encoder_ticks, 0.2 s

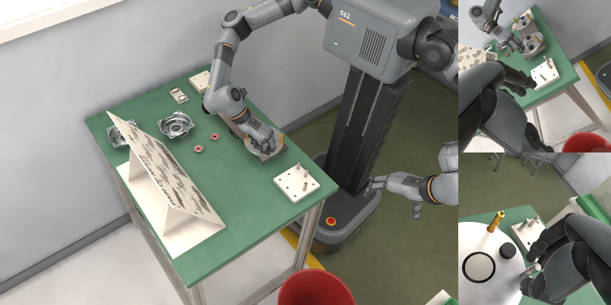R joints 44 49 -55 84 -74 69 99, 477 -65 92, -2 7 -100, -30 95 7, 23, tips 17 27 123, 25 66 125, 6 67 124, -13 40 66. L joints 7 78 7 106 117 -93 -67, 449 380 242, 0 0 -100, 0 100 0, 96, tips 17 13 122, 29 -106 123, 6 -107 125, -18 -107 121. Torso joints 739. Base. Camera 1109 502 1124, -41 -47 -78, -74 68 -3
2546,2611,1419,3009,1209,2828,3178,23,17,27,123,25,66,125,6,67,124,-13,40,66,2125,2939,2125,3252,3385,992,1284,96,17,13,122,29,-106,123,6,-107,125,-18,-107,121,739,0,0,2048

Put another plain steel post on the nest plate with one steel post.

2548,2612,1420,3012,1210,2830,3181,23,17,27,123,26,66,125,6,67,124,-13,40,66,2124,2939,2126,3252,3385,992,1284,96,17,13,122,29,-106,123,6,-107,125,-18,-107,121,739,0,0,2048
